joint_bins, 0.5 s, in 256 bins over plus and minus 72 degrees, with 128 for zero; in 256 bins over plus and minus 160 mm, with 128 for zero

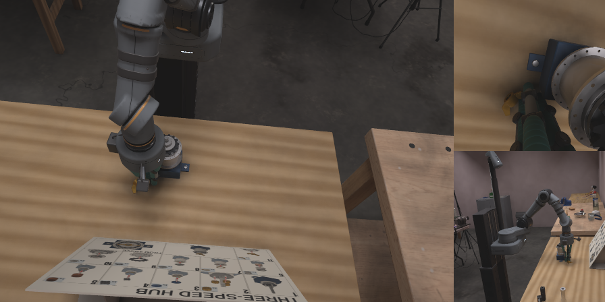R joints -44 55 37 116 -8 31 108, 502 39 13, 0 0 -100, -79 61 0, 12. Torso joints 774. Base. Camera 868 162 795, -52 9 -85, -3 99 12

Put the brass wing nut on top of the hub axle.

131 129 116 133 139 133 112 18 128 128 128 128
